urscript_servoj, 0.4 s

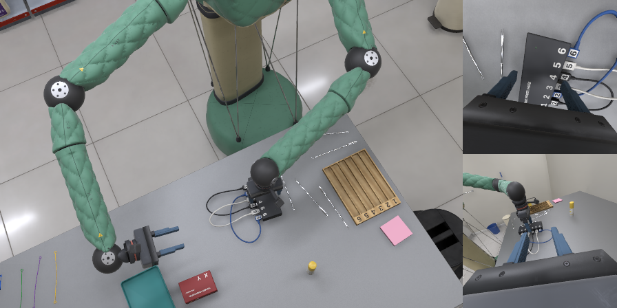R joints 48 83 -66 69 -11 85 -107, 669 -745 213, 26 94 -22, 96 -28 -3, 45. L joints 65 -13 -86 68 -116 89 63, 664 -416 37, 0 0 -100, -30 -95 0, 88. Torso joints 836. Camera 1145 -765 1692, -37 19 -91, 57 82 -6
servoj([0.8355, 1.4446, -1.1509, 1.2129, -0.1845, 1.4806, -1.8591]) # right
rq_move(150) # right
servoj([1.1406, -0.2351, -1.5020, 1.1869, -2.0278, 1.5559, 1.0990]) # left
rq_move(52) # left
set_torso([0.836])

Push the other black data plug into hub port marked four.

servoj([1.1627, -0.2359, -1.4865, 1.1963, -2.0115, 1.5769, 1.1023]) # left
